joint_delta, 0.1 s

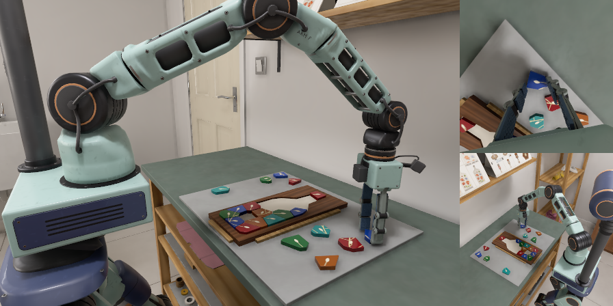R joints 31 60 16 74 -19 49 19, 596 -221 37, 0 0 -100, -48 -88 0, 50. Torso joints 346. Base. Camera -7 -606 419, 46 84 -27, 87 -49 -3

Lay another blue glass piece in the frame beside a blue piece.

R501495501502501503499493 B500500500
